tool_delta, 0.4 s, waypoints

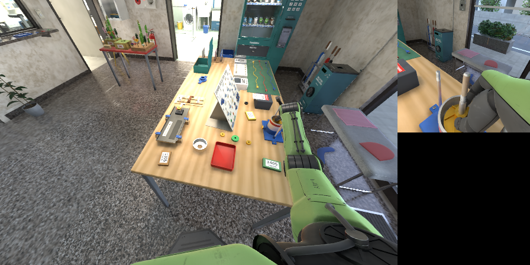R 487 543 594, -10 89 44, 97 -1 23, 9, tips 15 30 124, 15 62 125, 7 45 63, -10 43 55. Base. Head -8 48. Camera 653, 0 74 67, 100 0 0

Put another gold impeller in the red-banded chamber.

R500500500500500500508t500494500i500506500m500500500r500500500 B500500500 E499501
